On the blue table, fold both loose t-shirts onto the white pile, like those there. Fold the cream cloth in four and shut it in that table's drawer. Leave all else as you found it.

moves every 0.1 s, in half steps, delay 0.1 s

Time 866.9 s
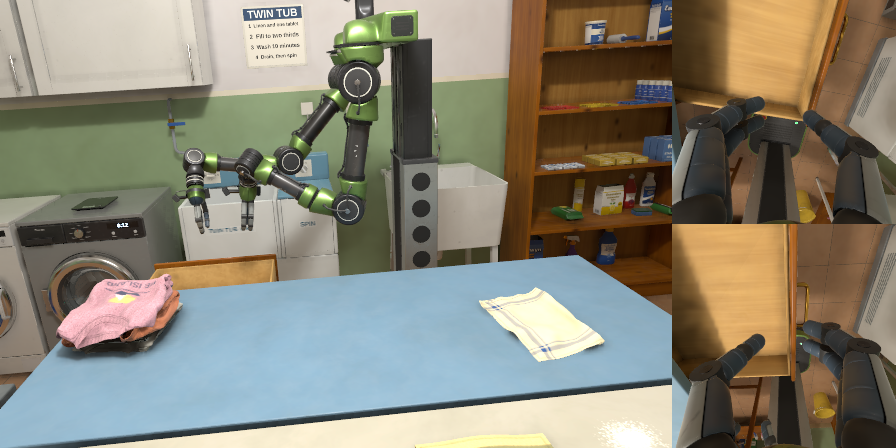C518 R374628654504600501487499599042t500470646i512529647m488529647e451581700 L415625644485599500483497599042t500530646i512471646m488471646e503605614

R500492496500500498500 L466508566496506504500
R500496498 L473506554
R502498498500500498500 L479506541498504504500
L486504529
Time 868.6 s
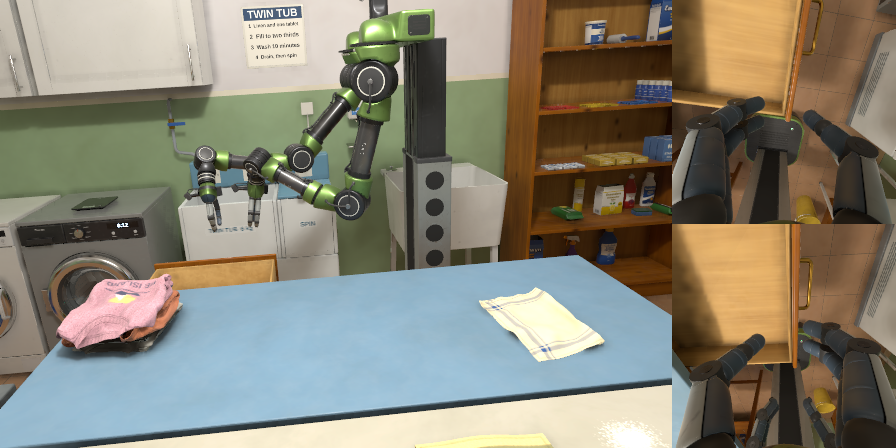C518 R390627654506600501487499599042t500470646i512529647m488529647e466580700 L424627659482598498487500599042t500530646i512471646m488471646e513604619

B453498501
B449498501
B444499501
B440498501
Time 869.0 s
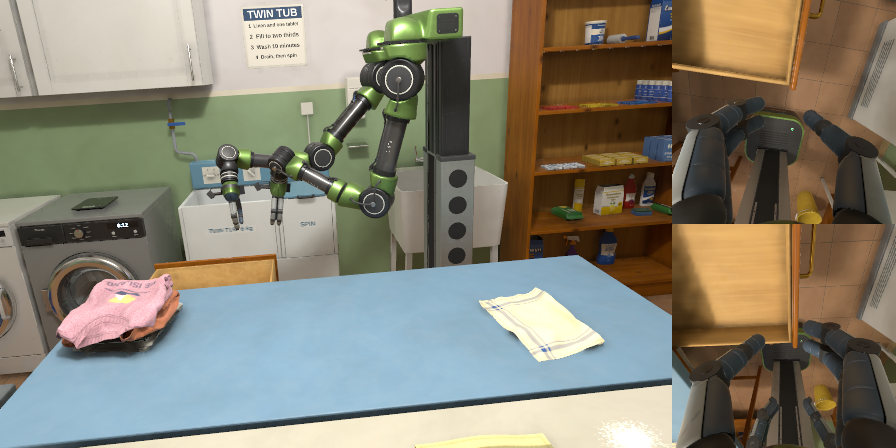C518 R412628656506600501487499599042t500470646i512529647m488529647e488580702 L445627660482598498487500599042t500530646i512471646m488471646e535604621

B437498501
B434498502
B432498502
B430497502
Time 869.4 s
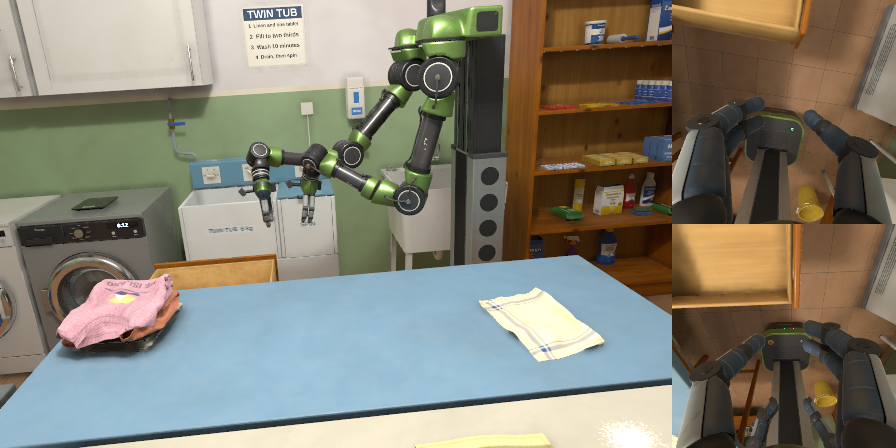C518 R440628658506600502486499599042t500470646i512529647m488529647e516580704 L474627663482598498486500599042t500530646i512471646m488471646e564604623

B428497501
B427498501
B426498502
B426498502
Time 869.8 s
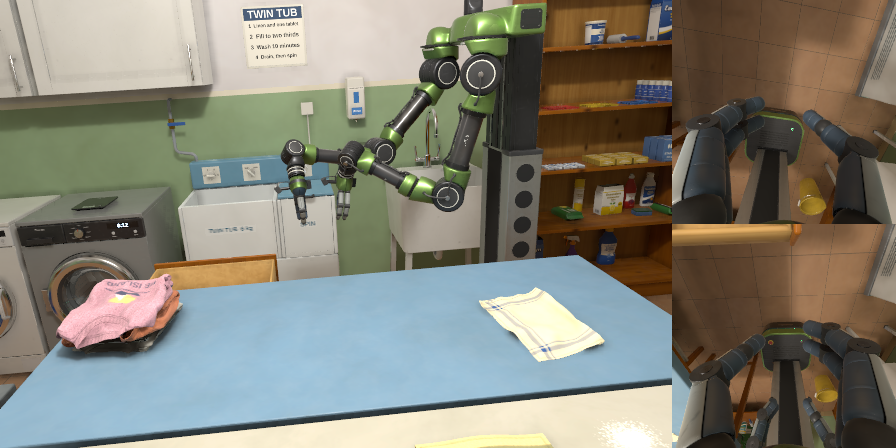C518 R472627661506600502486499599042t500470646i512529647m488529647e547580707 L505627665482598498486500599042t500530646i512471646m488471646e595604627

B427497501
B428497501
B429498502
B431498502
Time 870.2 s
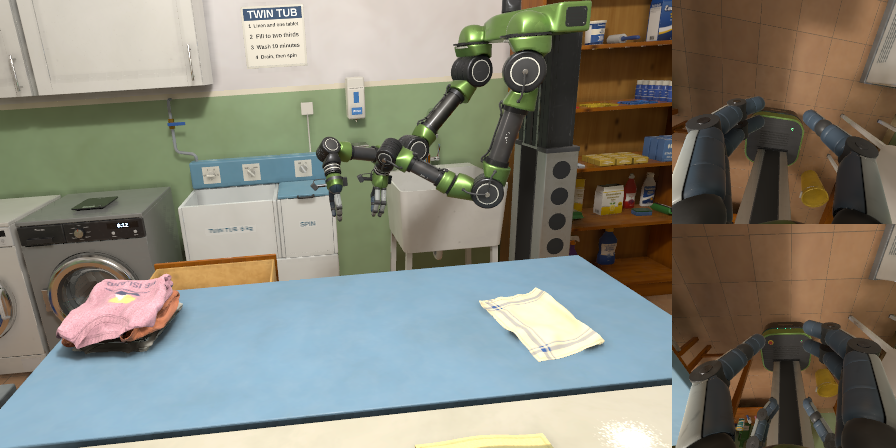C518 R503627664506600502485499599042t500470646i512529647m488529647e578580710 L537627668482598498485500599042t500530646i512471646m488471646e627604630

B434498501
B437498501
B441498501
B444498502
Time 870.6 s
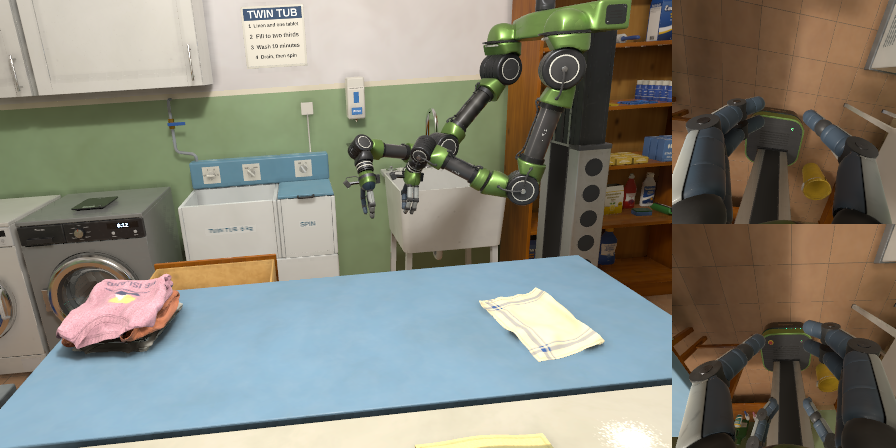C518 R534627666506600502485499599042t500470646i512529647m488529647e605580713 L567627671482598498485500599042t500530646i512471646m488471646e654604633

B448498501
B453498501
B459499501
B464499501
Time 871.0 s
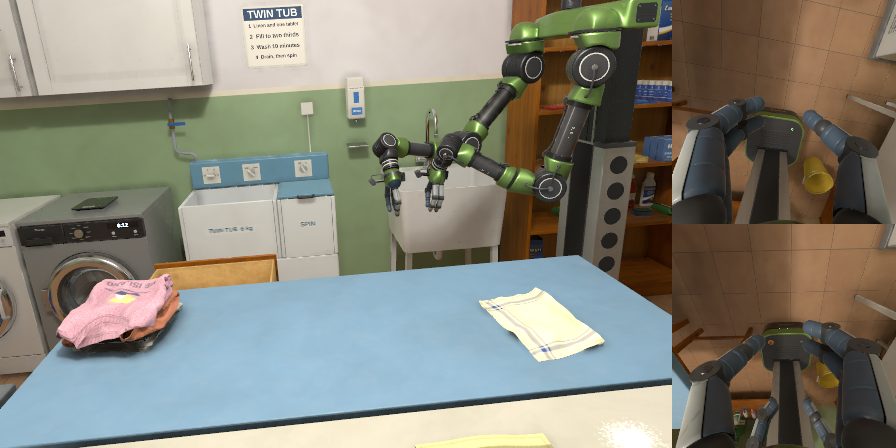C518 R552627668506600502484499599042t500470646i512529647m488529647e626580715 L585627673482598498485500599042t500530646i512471646m488471646e675604635

B469499501
B474499501
B480499500
B486500500
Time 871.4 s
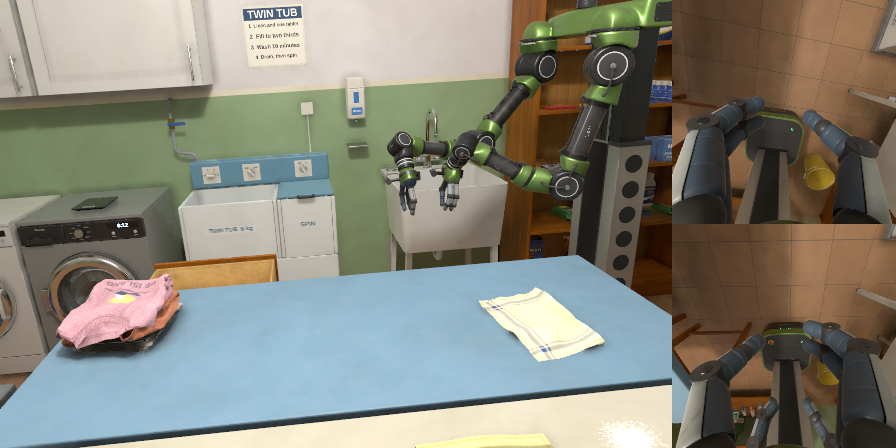C518 R563627669506600502484499599042t500470646i512529647m488529647e637580717 L597627674482598498484500599042t500530646i512471646m488471646e687604637

B493500500
hold
hold
hold
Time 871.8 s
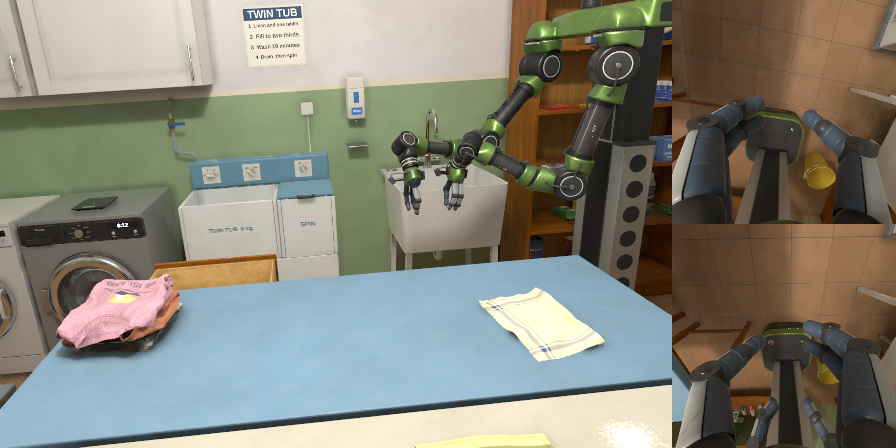C518 R564628669506600502484499599042t500470646i512529647m488529647e639580717 L598627674482598498484500599042t500530646i512471646m488471646e688604637

hold
hold
hold
hold
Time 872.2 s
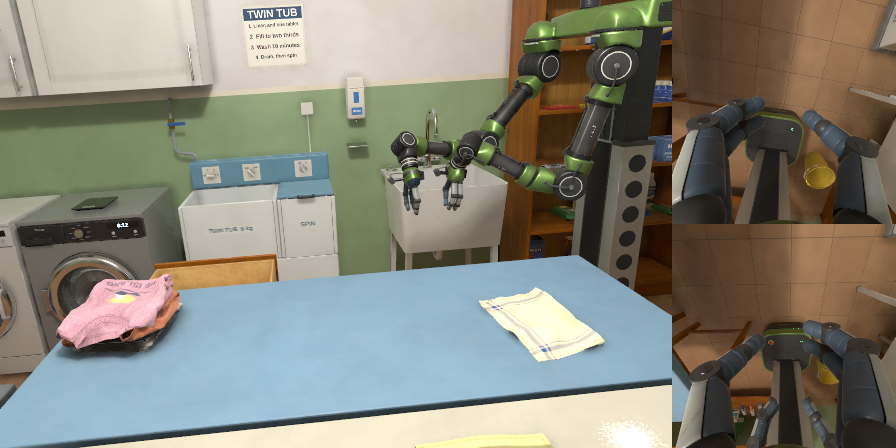C518 R565627669506600502484499599042t500470646i512529647m488529647e639580717 L598627674482598498484500599042t500530646i512471646m488471646e689604637

hold
hold
hold
hold
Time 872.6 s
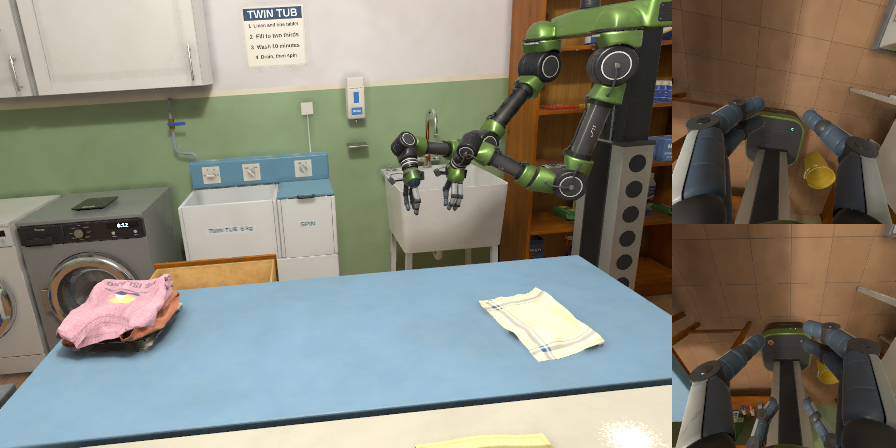C518 R564627669506600502484499599042t500470646i512529647m488529647e639580717 L598627674482598498484500599042t500530646i512471646m488471646e688604637

hold
hold
B495506500
B487516499
B477528498
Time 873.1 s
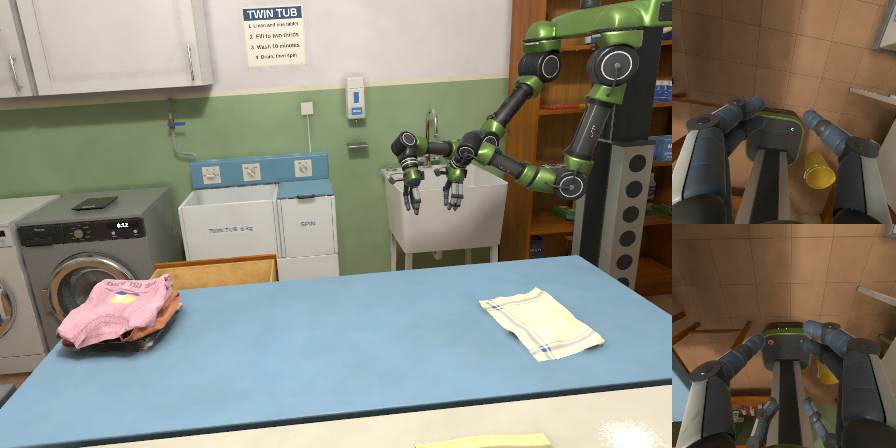C518 R565628668506600501484500599042t500470646i512529647m488529647e642580714 L599627674483598497484500599042t500530646i512471646m488471646e691604634

B469537498
B464543498
B463544497
B466541497
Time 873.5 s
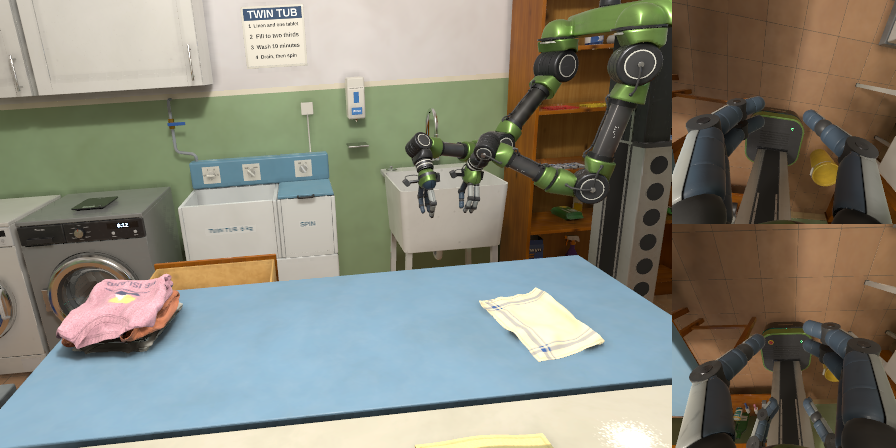C518 R581627653506600502485499599042t500470646i512529647m488529647e658580699 L615626658482598498485500599042t500530646i512471646m488471646e707604618

B472534498
B480525499
B489513499
B497508500
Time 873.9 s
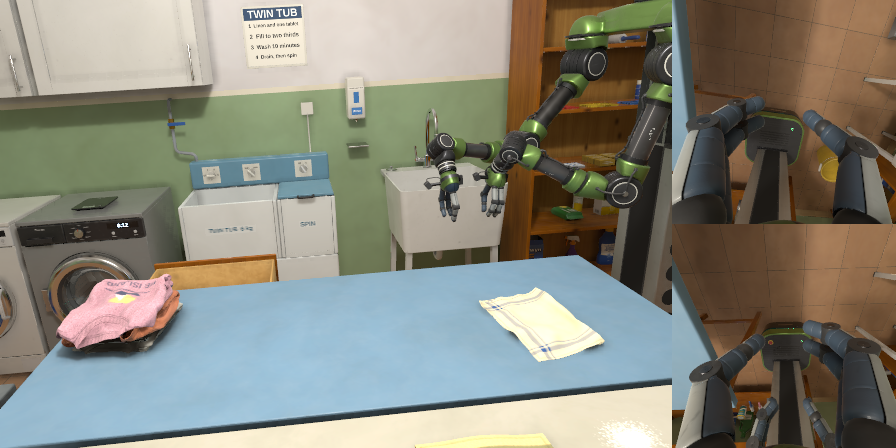C518 R593627642506600502486499599042t500470646i512529647m488529647e668580689 L627627646482598498486499599042t500530646i512471646m488471646e716604608

B502515501
B503530502
B504543502
B504552503
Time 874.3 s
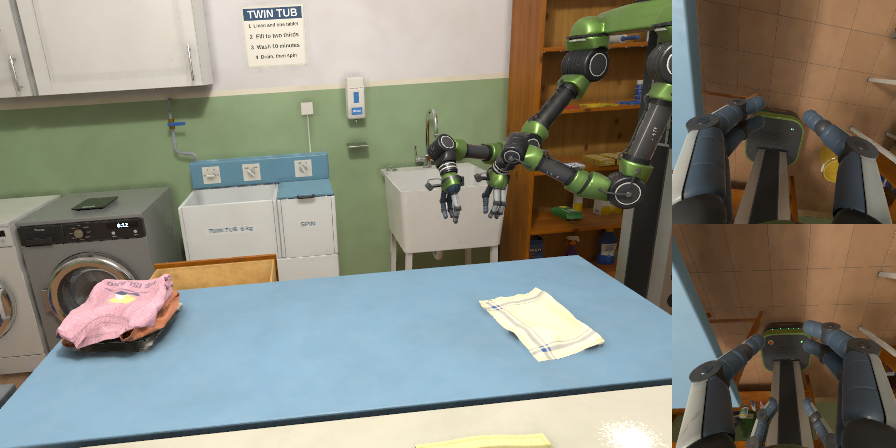C518 R592628635506600501485500599042t500470646i512529647m488529647e668580677 L626627640482598497485501599042t500530646i512471646m488471646e717604596

B504555504
B503551504
B503542503
B502530502
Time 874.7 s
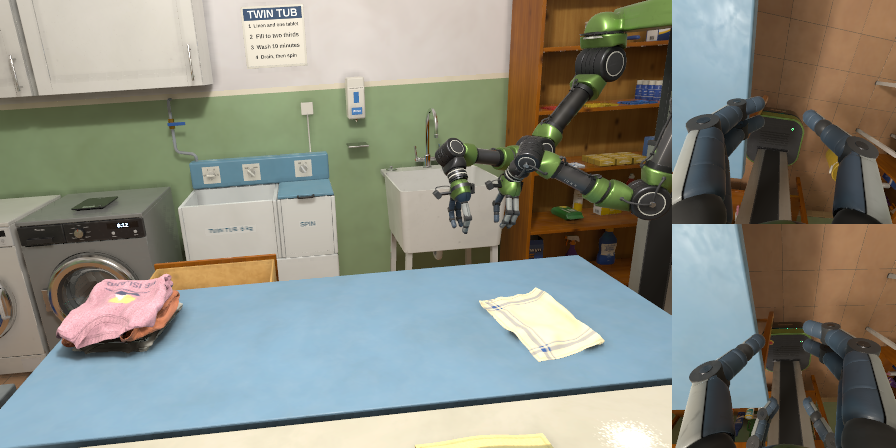C518 R594627607506600502484499599042t500470646i512529647m488529647e668580654 L627627612482598498484499599042t500530646i512471646m488471646e718604574

B502515501
hold
B500500500
B500501500
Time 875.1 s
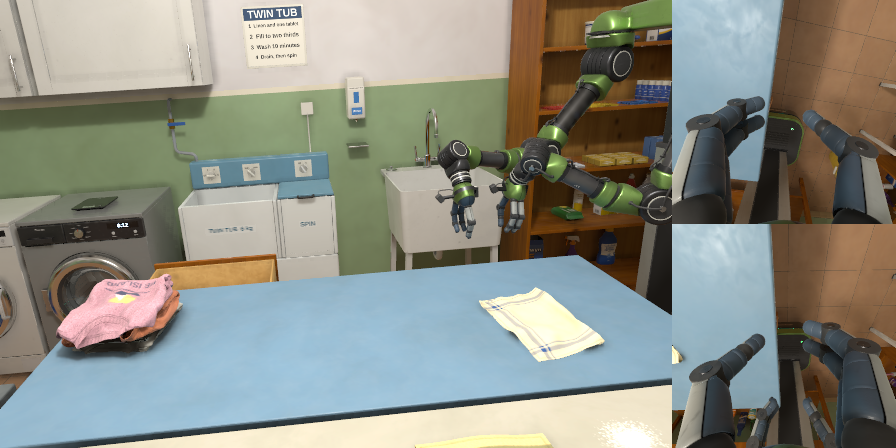C518 R593627602506600502484499599042t500470646i512529647m488529647e668580650 L627627607482598498484500599042t500530646i512471646m488471646e717604570

B500503500
B500504500
B500505500
B501506500
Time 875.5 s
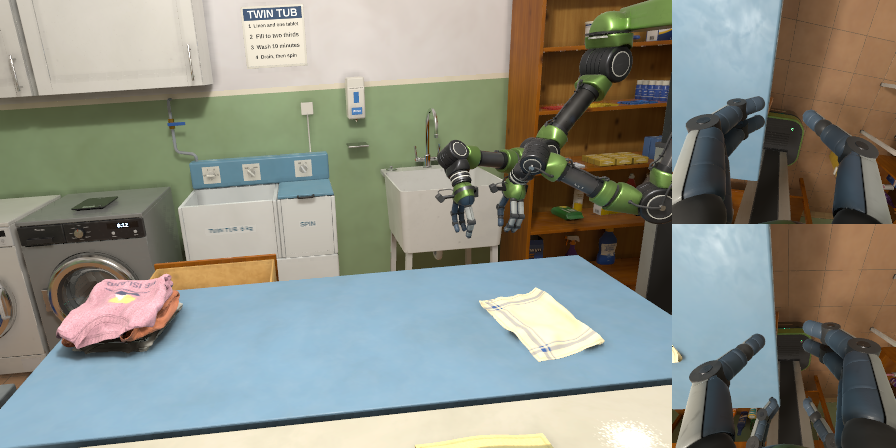C518 R594627601506600502484499599042t500470646i512529647m488529647e668580649 L627627606482598497484500599042t500530646i512471646m488471646e718604569

B501507500
B500507501
B500507501
B501508500
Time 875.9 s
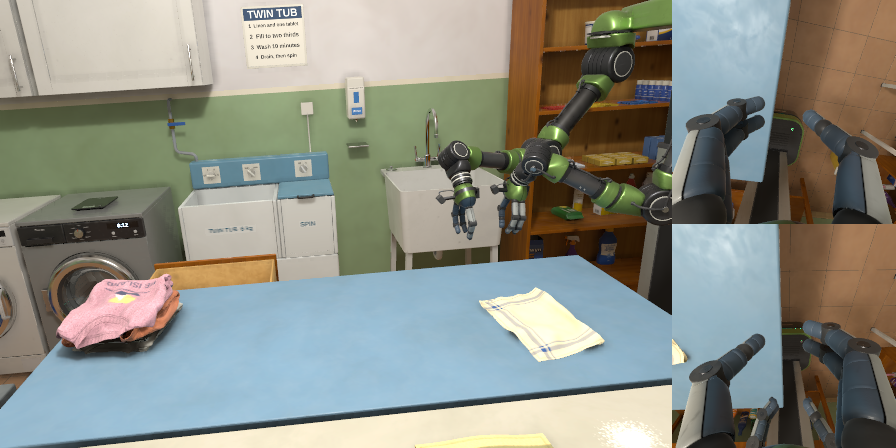C518 R593628598506600502484499599042t500470646i512529647m488529647e668580645 L627627603482598497484500599042t500530646i512471646m488471646e718604566

B501509500
B501510501
B501510501
B501510501
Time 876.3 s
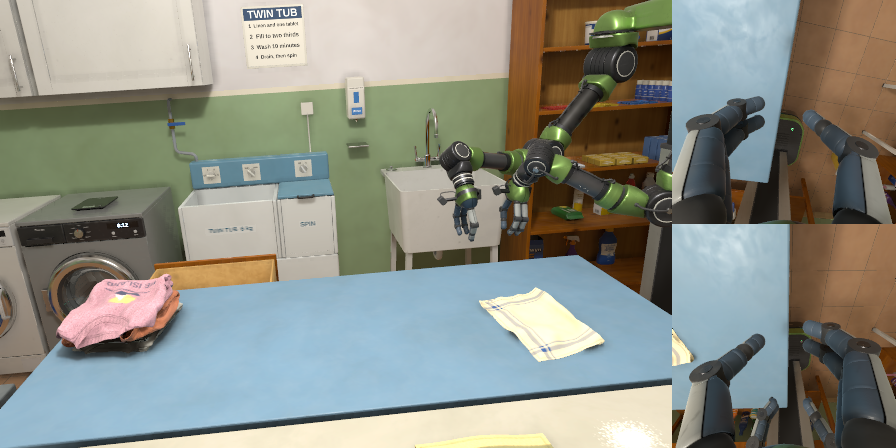C518 R594627593506600502484499599042t500470646i512529647m488529647e668580641 L627627599482598497484500599042t500530646i512471646m488471646e718604561

B500510501
B501511501
B501511500
B501511500
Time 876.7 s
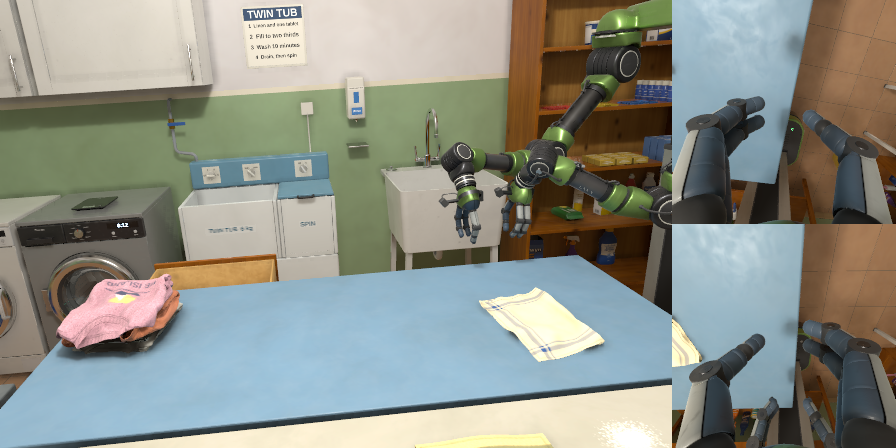C518 R594627589506600502483499599042t500470646i512529647m488529647e668580636 L627627594482598497483500599042t500530646i512471646m488471646e718604557

B501511501
B501511501
B501510501
B500510500
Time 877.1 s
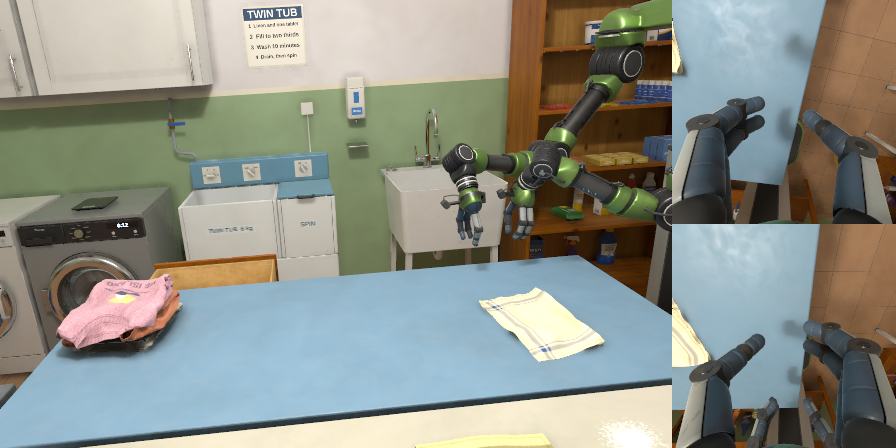C518 R594628583506600502483499599042t500470646i512529647m488529647e668580631 L627627589482598497483500599042t500530646i512471646m488471646e718604552

B500510500
B501509501
B501508501
B501508501
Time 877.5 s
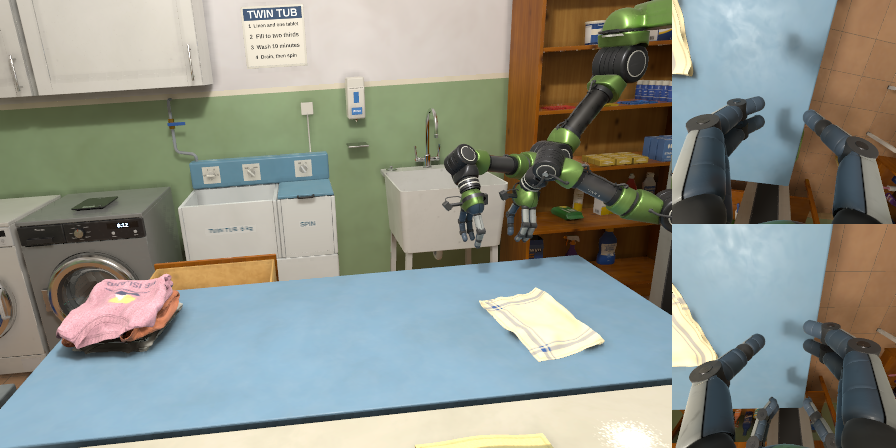C518 R594627579506600502483499599042t500470646i512529647m488529647e668580627 L628627585482598497483500599042t500530646i512471646m488471646e718604548

B501508500
B501507500
B500506500
B500505501
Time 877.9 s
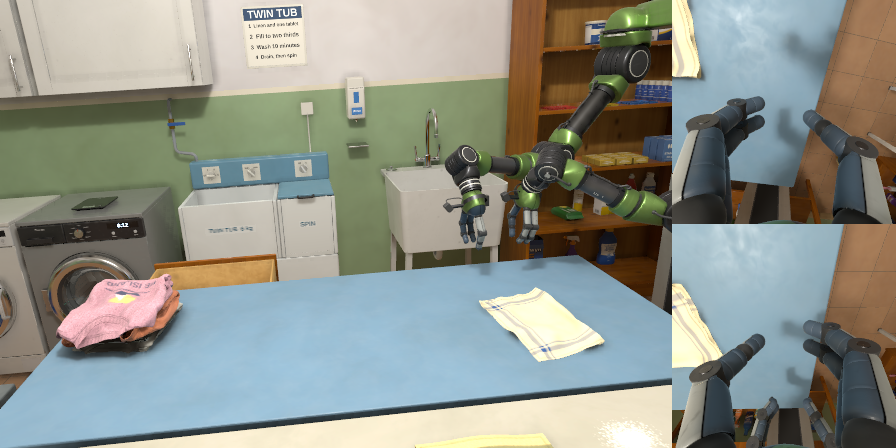C518 R594627576506600502483499599042t500470646i512529647m488529647e668580624 L628627581482598497483500599042t500530646i512471646m488471646e719604545

B500504501
B501503500
B500502500
hold
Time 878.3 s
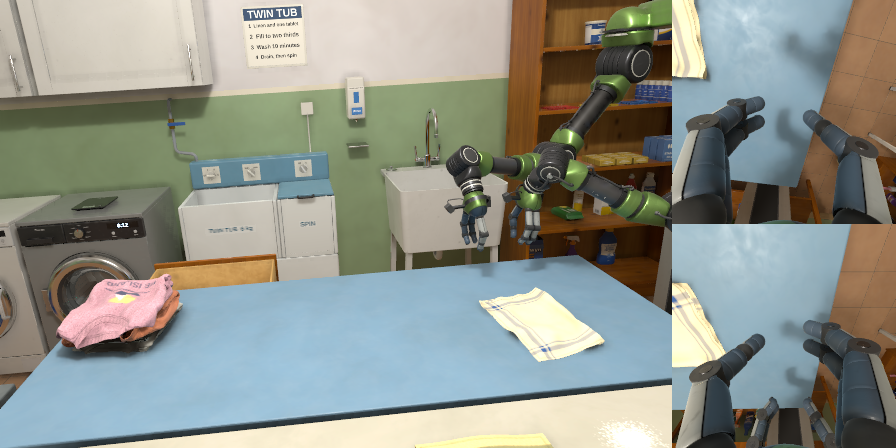C518 R594627574506600502483499599042t500470646i512529647m488529647e668580623 L628627580482598497483500599042t500530646i512471646m488471646e719604543

B500493500
B500487499
hold
hold
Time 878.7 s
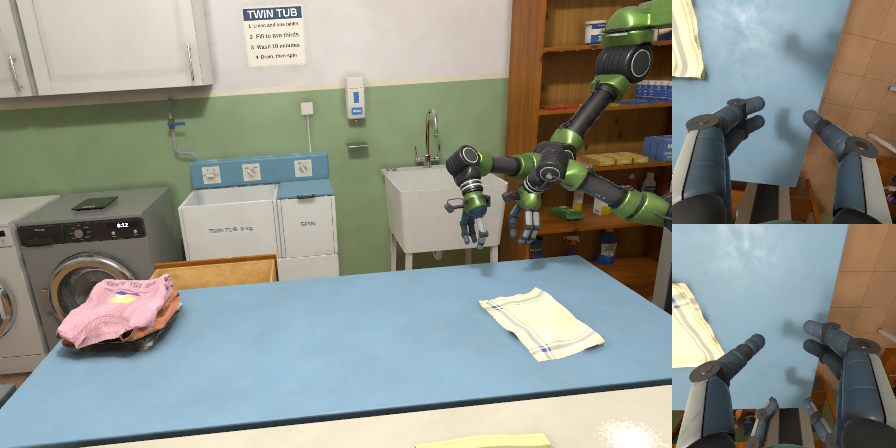C518 R594627576506600502483499599042t500470646i512529647m488529647e668580626 L628627582482598498483499599042t500530646i512471646m488471646e718604547

hold
hold
hold
hold
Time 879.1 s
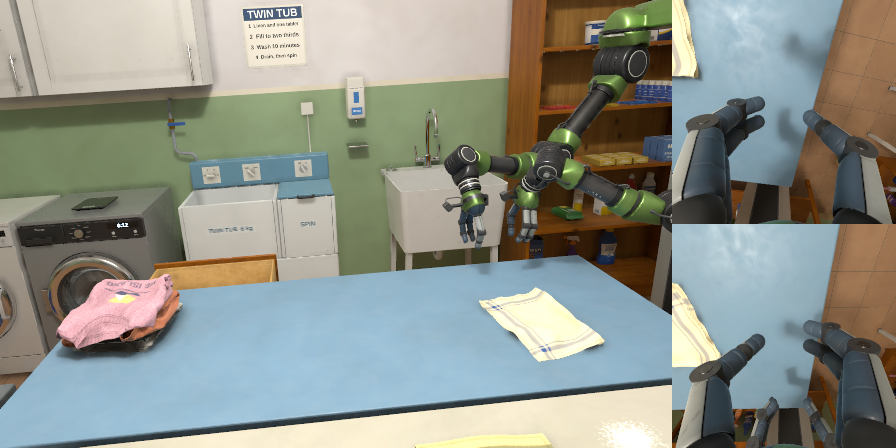C518 R594627577506600502483499599042t500470646i512529647m488529647e668580626 L628627583482598497483500599042t500530646i512471646m488471646e718604547

hold
hold
hold
hold
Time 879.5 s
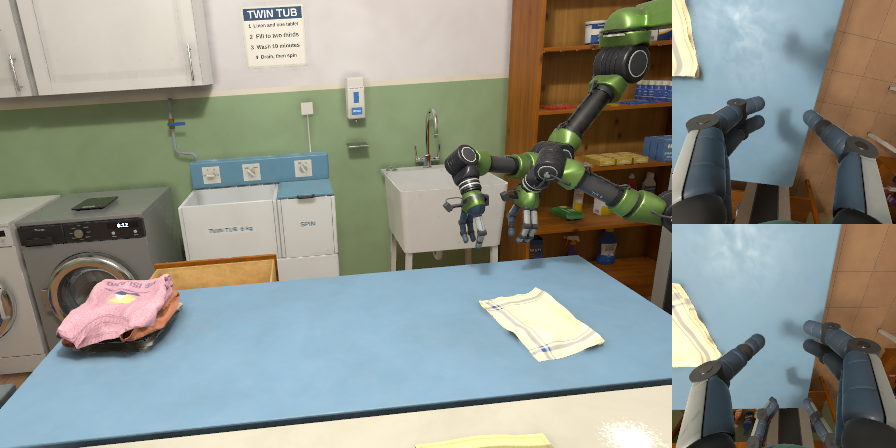C518 R594627577506600502483499599042t500470646i512529647m488529647e668580626 L628627583482598497483500599042t500530646i512471646m488471646e718604547

hold
hold
hold
hold
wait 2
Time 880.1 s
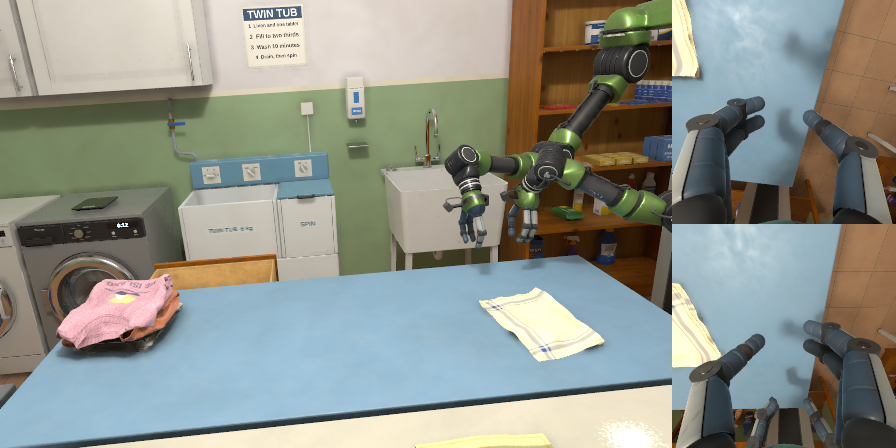C518 R594627577506600502483499599042t500470646i512529647m488529647e668580626 L628627583482598497483500599042t500530646i512471646m488471646e718604547

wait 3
B500497500
B500495500
B499494499
hold
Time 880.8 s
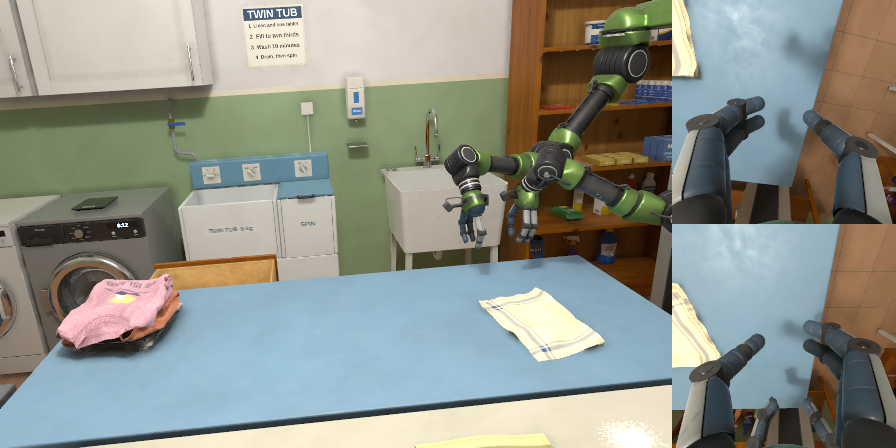C518 R594627579506600502483499599042t500470646i512529647m488529647e668580628 L627627584482598497483500599042t500530646i512471646m488471646e718604548

B496503500
B485508499
B471510496
B465510495
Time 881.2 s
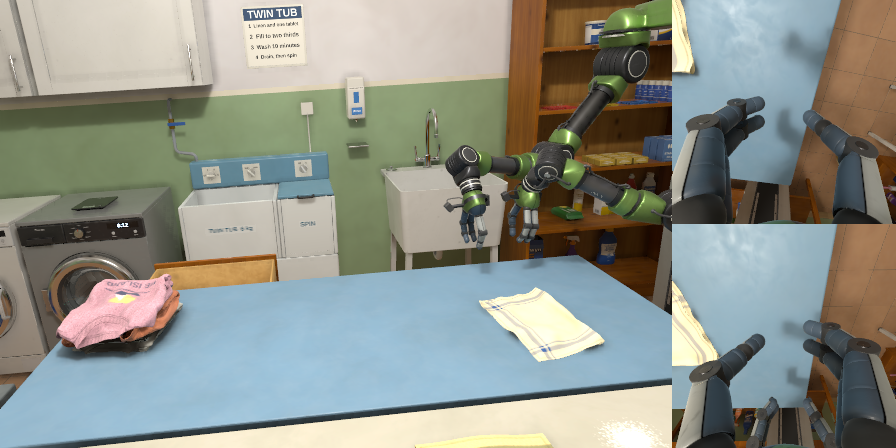C518 R598628578507600502484499599042t500470646i512529647m488529647e675580627 L632628584483598497484500599042t500530646i512471646m488471646e725604547

B471509496
hold
B498506500
B503516500
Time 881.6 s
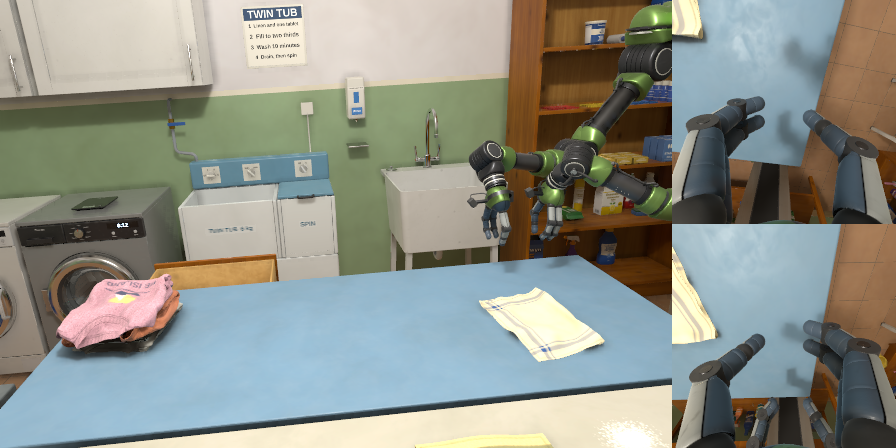C518 R610626577505600502484499599042t500470646i512529647m488529647e682579625 L644626582481598497484500599042t500530646i512471646m488471646e732604545

B503528500
B503539501
B502549501
B501556501
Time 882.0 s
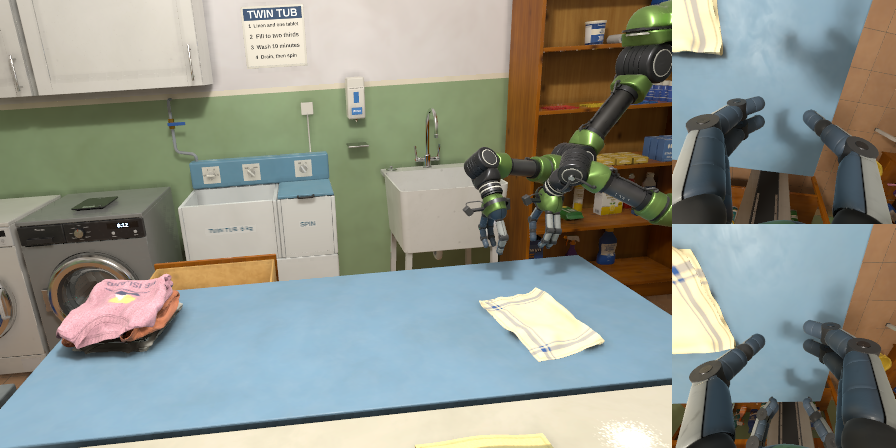C518 R608628561506600501484500599042t500470646i512529647m488529647e683580609 L641627567482598497484500599042t500530646i512471646m488471646e732604529

B501560501
B503562501
B504562501
B503560501
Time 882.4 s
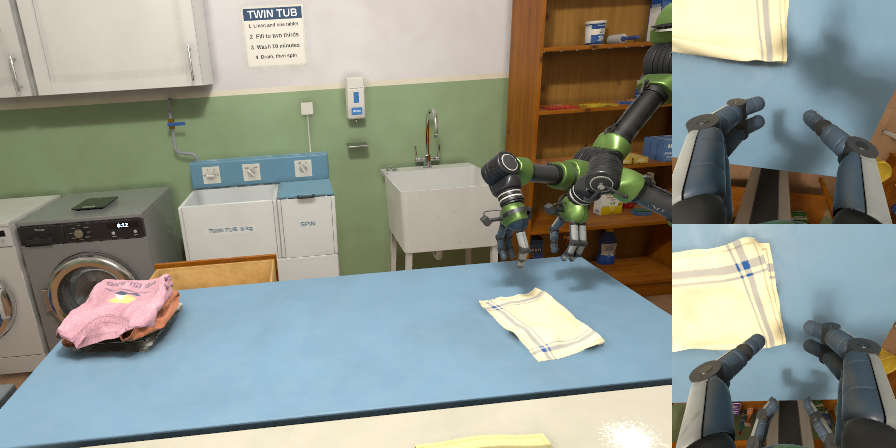C518 R609628534506600502484499599042t500470646i512529647m488529647e684580582 L643627539482598497484500599042t500530646i512471646m488471646e734604502

B503556501
B502549501
B502540501
B501530501
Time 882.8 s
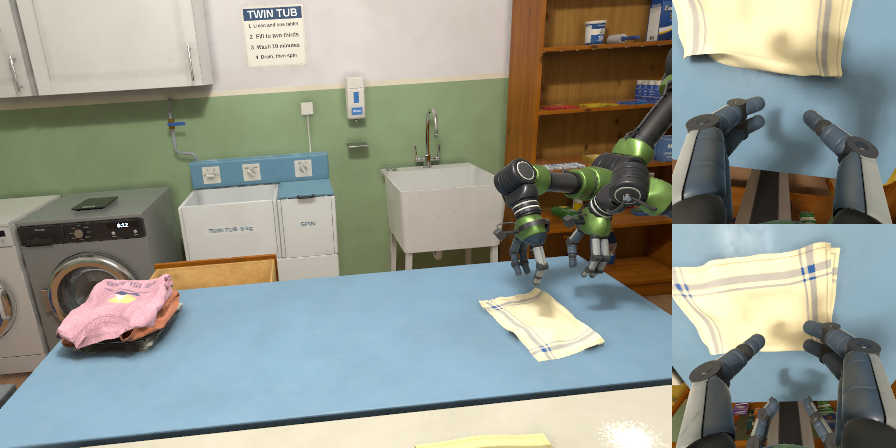C518 R611627511506600502484499599042t500470646i512529647m488529647e685580560 L645627516482598498484499599042t500530646i512471646m488471646e735604481

B501518501
hold
hold
hold
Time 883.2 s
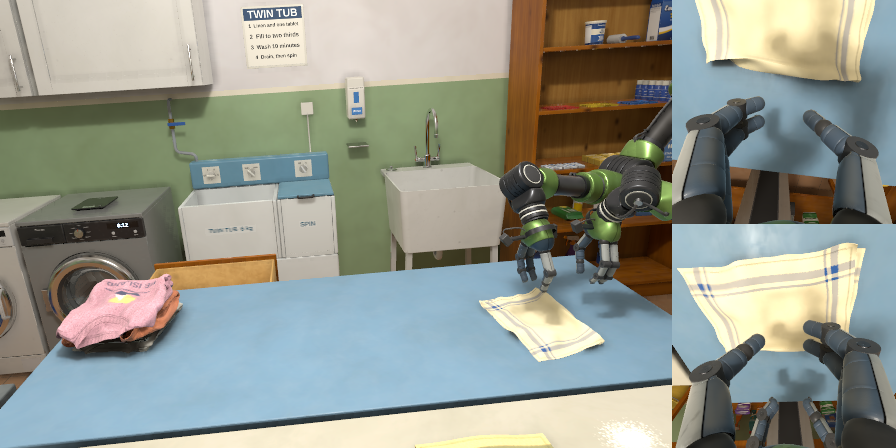C518 R611628507506600502483499599042t500470646i512529647m488529647e685580556 L644627512482598497483500599042t500530646i512471646m488471646e735604476

hold
hold
hold
hold
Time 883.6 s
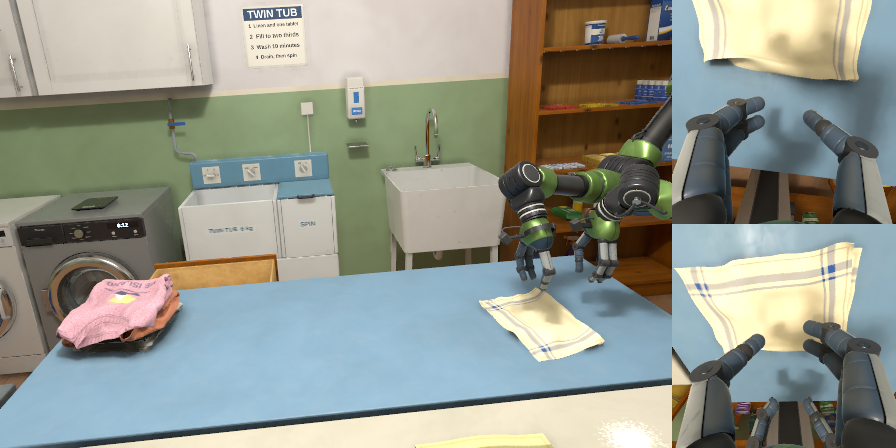C518 R611627507506600502483499599042t500470646i512529647m488529647e685580556 L645627513482598497483500599042t500530646i512471646m488471646e735604476

hold
hold
R496496498500498500500 L494496499500498500500
R487492493500496500500 L484494496500496500500
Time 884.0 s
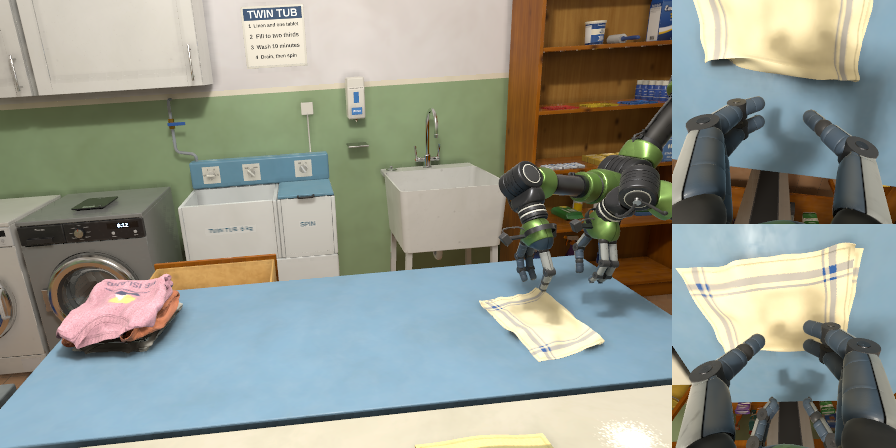C518 R611627507506600502483499599042t500470646i512529647m488529647e685580556 L644627513482598497483500599042t500530646i512471646m488471646e735604476

R473488485500494502500 L471490493500494498500
R464486480498492502500 L459488490500492498500
R458484478498490502500 L451486489500490498500
R458482478498490500500 L449484489500490498500
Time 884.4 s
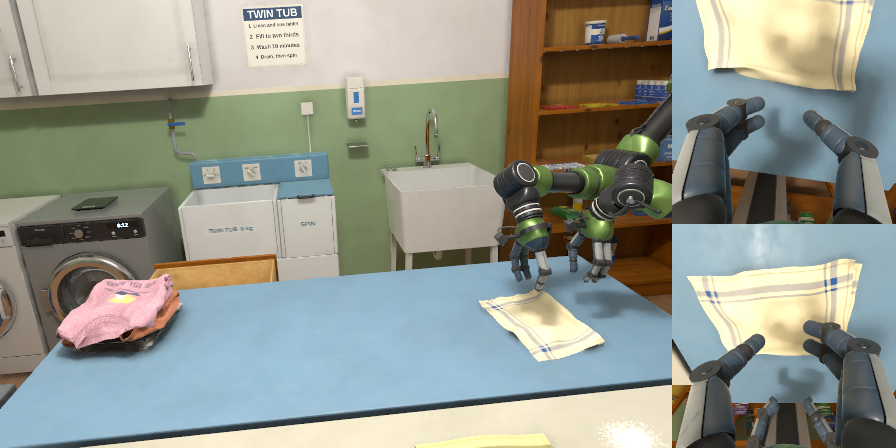C518 R605626504505600501479500598042t500470646i512529647m488529647e679573553 L638625511483599497479500598042t500530646i512471646m488471646e729602477

R462482480500492500500 L455486489500492498500
R468484483500492502500 L463488492500492500500
R477488488 L473490493500494500500
R485490490498496502500 L480492496
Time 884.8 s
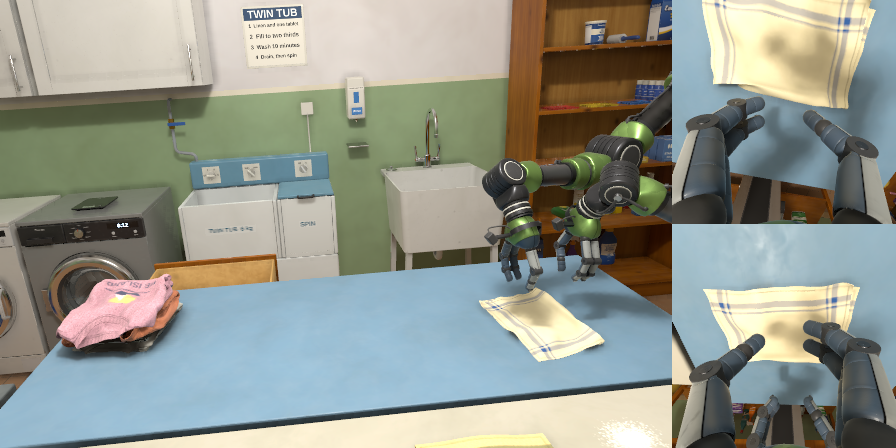C518 R599624501505600502475500597042t500470646i512529647m488529647e673563550 L631624510485599496475500597042t500530646i512471646m488471646e723600478

R492492495
hold
L500498500
hold
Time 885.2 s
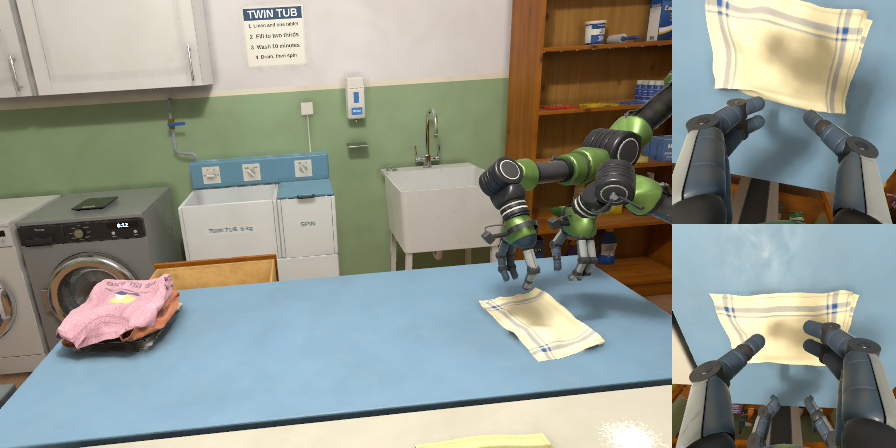C518 R598623500505600501474501597042t500470646i512529647m488529647e671561550 L630623509485599496474500597042t500530646i512471646m488471646e722600478

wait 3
R504498500
L504500500
hold
hold
L502498500
hold
hold
R504502500 L502502500
R504514500e496508498 L502514500e496514500
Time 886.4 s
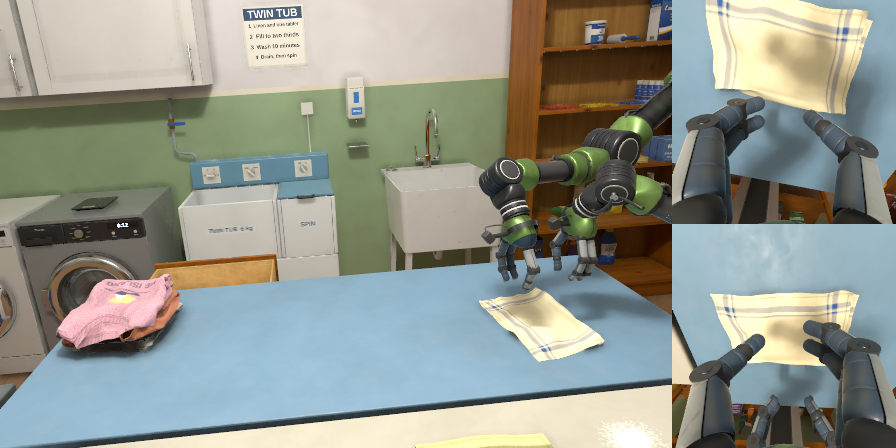C518 R598623500505600501474501597042t500470646i512529647m488529647e671561550 L630623509485599496474500597042t500530646i512471646m488471646e722600478

R504532500e496524498 L502534500e498532500
R504552502e494538497 L502552500e498548500
R502562502e494544497 L502562500e500554500
R502562502e494546497 L502562500e500556500
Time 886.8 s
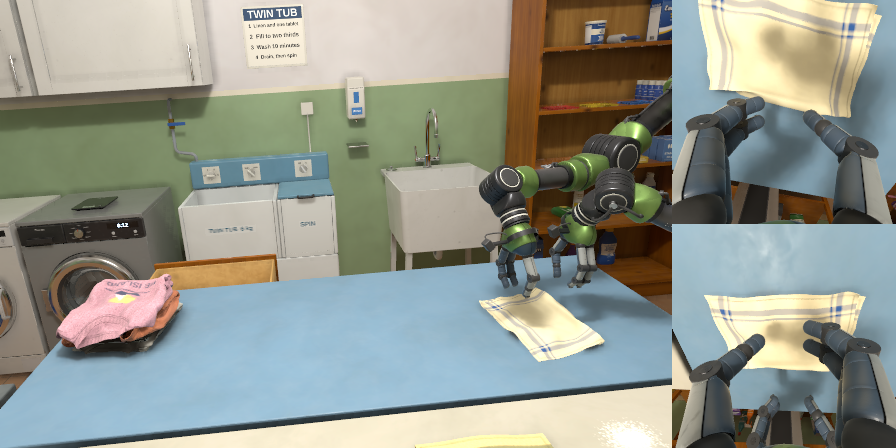C518 R598630500505600501474501597042t500470646i512529647m488529647e671566549 L630630509485599496474500597042t500530646i512471646m488471646e722606478

R502556500e496548498 L502558500e498556500
R504554500e496550498 L502554500e498556502
R504550500e496550498 L502552500e496556502
R504542502e498552500 L502542500e492554501
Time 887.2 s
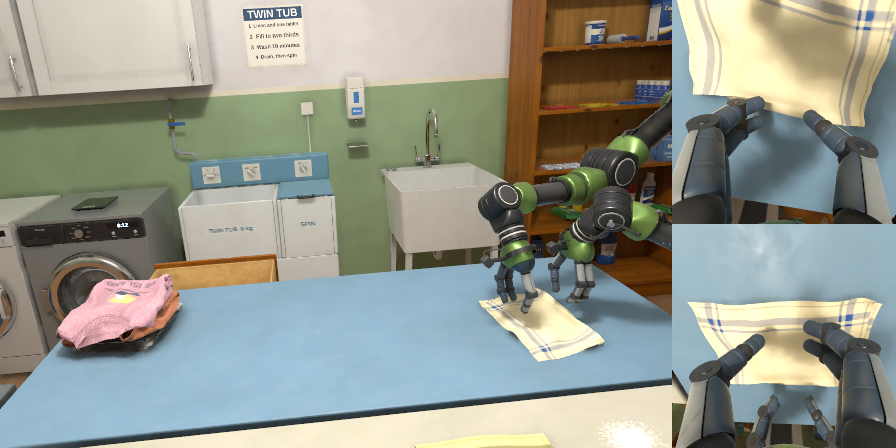C518 R598640500505600501474501597042t500470646i512529647m488529647e671575549 L630640509485599496474500597042t500530646i512471646m488471646e723615477

R504526502e496536500
hold
hold
hold
